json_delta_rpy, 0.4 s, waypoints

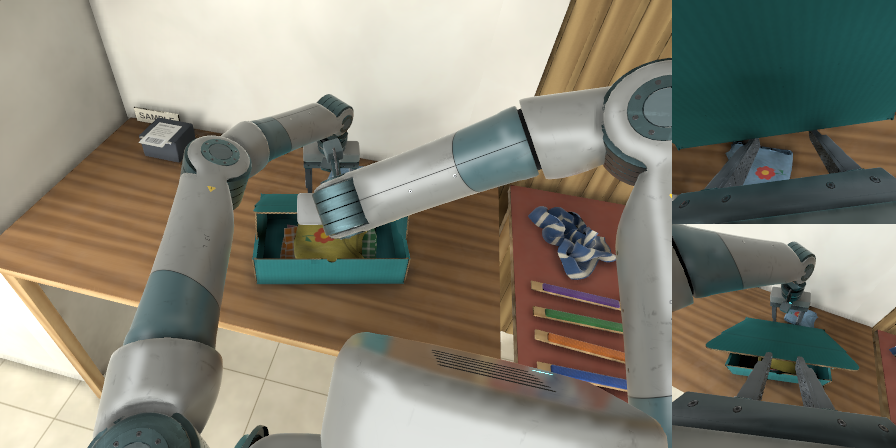R 581 181 270, 68 19 -70, 27 -96 1, 44. L 843 254 82, 16 4 -99, -27 96 0, 90. Base. Camera -14 57 840, 70 14 -70, 23 -97 3

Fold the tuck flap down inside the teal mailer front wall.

{"right": {"position": {"x": 5.8, "y": 2.5, "z": -7.0}}, "base": {"forward": 0.0, "left": 0.1, "turn_left": 0.0}}
